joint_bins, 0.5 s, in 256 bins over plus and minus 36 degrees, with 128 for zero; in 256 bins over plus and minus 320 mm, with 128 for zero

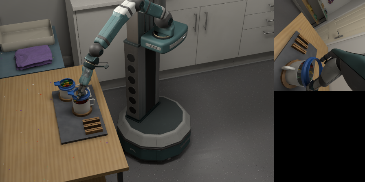R joints 94 45 75 18 -35, 7 -722 150, -36 -16 -92, 40 -92 0, 57, tips 15 -2 125, 15 95 127, 6 45 63. Torso joints 591. Base. Camera 1263 -1924 1496, -47 63 -62, 81 58 -2

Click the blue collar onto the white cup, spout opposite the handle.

129 128 128 128 128 111 128 128 128 128 128 128 128 128 128 128 115 128 135
